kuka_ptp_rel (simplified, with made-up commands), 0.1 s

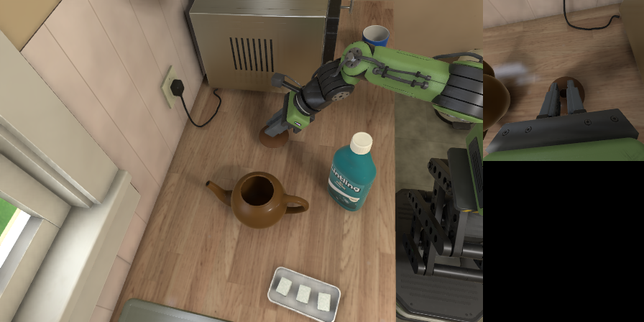R joints 71 58 -58 75 -47 4 -154, -6 -626 951, 2 -64 -77, -100 -3 0, 18. Torso joints 179. Camera 523 -518 1653, -50 -20 -84, -19 97 -12

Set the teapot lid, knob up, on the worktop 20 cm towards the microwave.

PTP_REL {A1 0.01, A2 0.69, A3 0.24, A4 0.37, A5 0.36, A6 -0.89, A7 -0.18}
GRIP(0.3)
